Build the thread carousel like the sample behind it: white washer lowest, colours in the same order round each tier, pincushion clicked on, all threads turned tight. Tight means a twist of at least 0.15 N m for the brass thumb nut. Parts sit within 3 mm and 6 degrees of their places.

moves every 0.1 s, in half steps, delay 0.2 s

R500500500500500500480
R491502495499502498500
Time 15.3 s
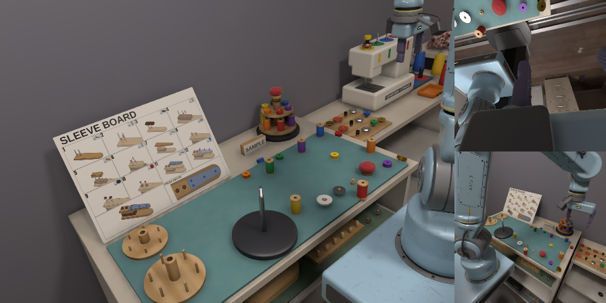C530 R601577485500600501580500560072e595499407

R477506486497504497500
R456522473494506496500
R440546465488512492500
R431564460485516491500
R430570458484516492500
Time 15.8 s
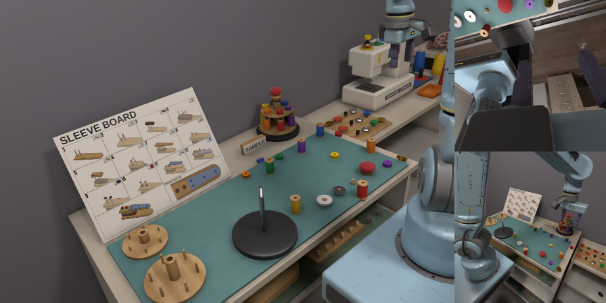C530 R593582479503600496583500555052e592499407

R432572457484514492500
R430574458483516490500
R430574458484516492500
R433572459484516492500
R435572458482516493500
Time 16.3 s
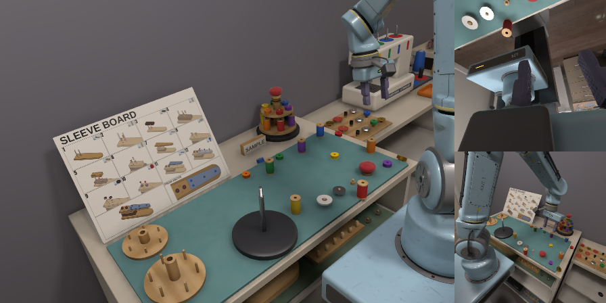C530 R573602468510597479591500542052e588502418

R433576459482516494500
R435574458482516494500
R434574456482516494500
R435576458482516494500e466550573
R436576457483516496500e461556573
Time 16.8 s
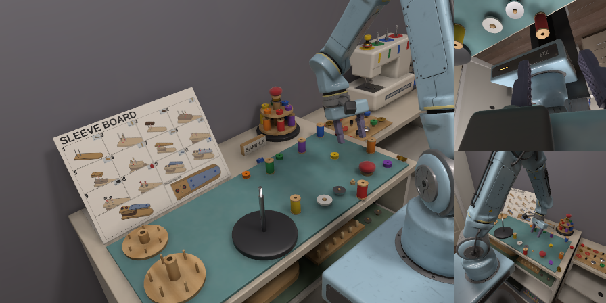C530 R555623457511592462596500528052e579511436

R438574456481516497500e457560568
R438576455481516497500
R450568463486514497500
R465552469491510499500
R483530481
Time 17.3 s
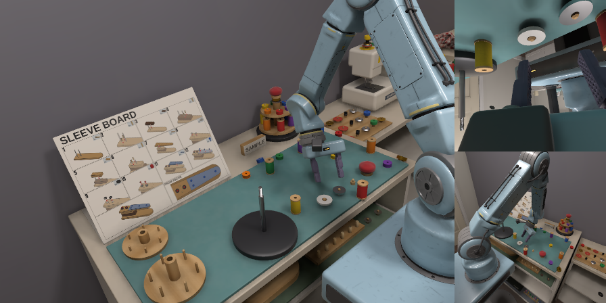C530 R539644445508584446599500514052e567528454

R494512492498502501500
hold
hold
R500500500
R505508496
R507516491
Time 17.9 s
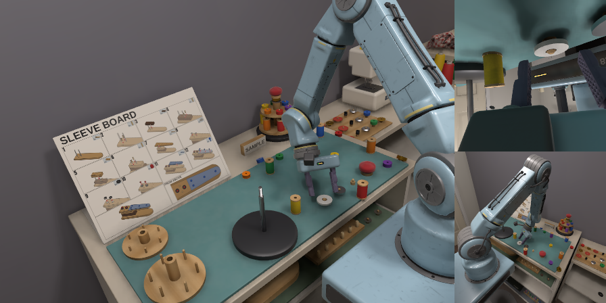C530 R536647442506583444599500511052e565531456

R507516491
R507512491
R504508494
hold
R500500500
